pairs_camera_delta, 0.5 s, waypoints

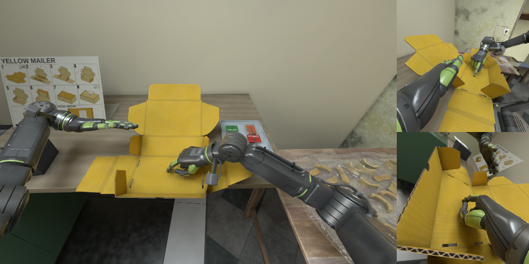R -41 149 583, -16 72 68, -91 -37 17, 0, tips 33 78 94, 29 110 122, 5 40 64, -9 37 59, -22 38 54. L -290 50 549, 54 84 5, -81 53 -25, 28, tips 55 -104 74, 26 -141 100, 4 -153 102, -17 -145 97, -40 -123 85. Base. Head -3 41. Camera 1354, 0 -75 -66

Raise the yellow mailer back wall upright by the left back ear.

R: position x=+4 y=+9 z=+7 rotation rx=-0.9 ry=+2.0 rz=-2.0 index index_x=-2 index_y=-13 index_z=+3 middle middle_x=+0 middle_y=+0 middle_z=+0 ring ring_x=+0 ring_y=+0 ring_z=+0 little little_x=+0 little_y=+0 little_z=+0 | L: position x=+69 y=+18 z=+9 rotation rx=-5.2 ry=+3.8 rz=-1.3 grip=+1 thumb thumb_x=+0 thumb_y=+0 thumb_z=+0 index index_x=+0 index_y=-2 index_z=-3 middle middle_x=+0 middle_y=+0 middle_z=+0 ring ring_x=+0 ring_y=+0 ring_z=+0 little little_x=+0 little_y=+0 little_z=+0 | base forward=+0 left=+0 turn_left=+0.0 | head pan=+0.1 tilt=-0.2
